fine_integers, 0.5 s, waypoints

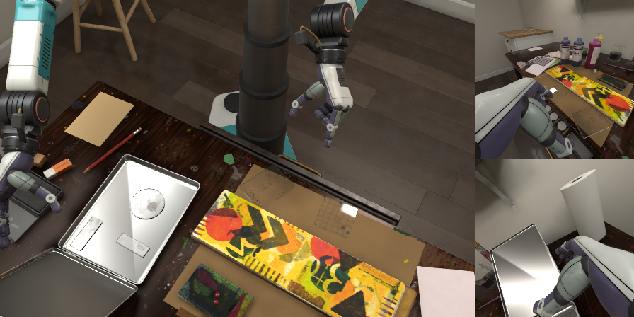R 434 -571 131, 81 39 -44, 35 -92 -16, 93, tips 15 -10 122, 21 103 119, 4 102 123, -12 105 120, -29 97 101. L 330 6 122, 21 -53 -82, -92 -40 2, 58, tips 15 5 122, 16 -99 120, 6 -37 87, -8 -31 78, -19 -32 70. Camera 911 -291 896, -57 13 -81, 23 97 0
43381,-57113,13131,-23990,-3220,-14387,9310,1510,-976,12197,2107,10347,11869,399,10218,12279,-1243,10455,11997,-2890,9701,10074,32993,581,12221,22655,-14730,6956,5815,1547,530,12224,1562,-9913,11995,607,-3655,8658,-824,-3091,7768,-1860,-3249,7027

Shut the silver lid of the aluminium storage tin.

46761,-59703,11145,-23378,-1739,-15284,7057,1521,624,12206,2104,9347,12221,406,8771,12288,-1232,8994,11937,-2801,8937,10381,32967,640,12214,22659,-14726,6955,5811,1556,509,12225,1563,-9936,12024,608,-3663,8666,-828,-3082,7744,-1828,-3274,7057
